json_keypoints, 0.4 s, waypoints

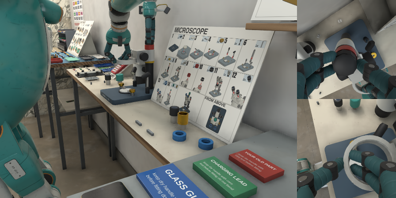R 392 -4 156, 13 51 -85, 97 -25 0, 4, tips 0 -10 145, 12 12 147, -12 12 146. L 535 -11 228, 0 0 -100, -56 -83 0, 28, tips 0 22 145, 12 -22 146, -12 -23 146. Base. Camera 34 -898 305, 46 83 -31, 87 -49 0
{"right": {"points": [376.8, -64.9, 258.0, 380.7, -0.5, 156.1, 404.2, -6.6, 156.1], "thumb": [0.0, -9.6, 145.2], "index": [11.5, 11.5, 147.0], "middle": [-11.5, 11.9, 145.9]}, "left": {"points": [535.8, -11.5, 348.4, 522.0, -31.0, 228.4, 548.7, 8.3, 228.4], "thumb": [0.0, 22.1, 145.2], "index": [11.5, -22.3, 146.3], "middle": [-11.5, -22.9, 146.4]}, "base": [0.0, 0.0, 0.000]}

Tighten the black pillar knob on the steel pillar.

{"right": {"points": [376.4, -64.6, 258.0, 382.1, -1.0, 156.0, 401.5, -5.9, 155.9], "thumb": [0.0, 0.4, 140.7], "index": [11.5, 2.4, 143.9], "middle": [-11.5, 2.5, 142.4]}, "left": {"points": [535.6, -10.1, 349.4, 518.7, -11.8, 229.5, 551.3, -8.2, 229.3], "thumb": [0.0, 1.2, 136.5], "index": [11.5, -6.6, 141.4], "middle": [-11.5, -5.9, 140.7]}}
